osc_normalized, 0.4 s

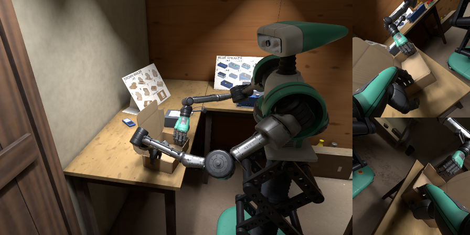R 459 -138 828, 9 -2 -100, 3 100 -1, 4, tips 19 59 115, 21 79 126, 4 77 125, -13 76 122, -27 78 109. L 542 131 885, 1 -4 -100, 12 99 -4, 42, tips 15 -18 124, 21 -75 126, 4 -75 125, -13 -76 122, -27 -78 109. Base. Camera 262 979 1572, 18 -87 -46, -98 -20 -1

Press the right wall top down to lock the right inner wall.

[0.004, 0.000, 0.006, -0.040, -0.176, -0.007, 1.00, 0.000, 0.000, 0.000, 0.000, 0.000, 0.000, 0.000, 0.000, 0.000, 0.000, 0.000, 0.000, 0.000, 0.000, 0.000, 0.002, 0.001, 0.146, 0.000, 0.000, 0.000, 0.16, 0.000, 0.000, 0.000, 0.000, 0.000, 0.000, 0.000, 0.000, 0.000, 0.000, 0.000, 0.000, 0.000, 0.000, 0.000, 0.000, 0.000, 0.000]
